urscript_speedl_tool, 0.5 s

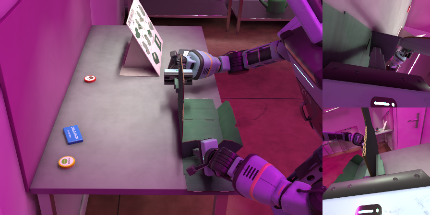R 79 737 1280, 0 0 -100, -100 0 0, 3. L 135 851 1050, -32 47 82, -15 -88 45, 0. Base. Camera 888, 1 54 84, 100 -2 0

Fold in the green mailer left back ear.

speedl(in_tool([0.000, 0.000, 0.000, 0.00, 0.00, 0.00]), a=5) # right
rq_move(255) # right
speedl(in_tool([0.009, 0.033, 0.066, -0.07, 0.24, -0.12]), a=5) # left
rq_move(255) # left
set_base([0.000, 0.000, 0.000])
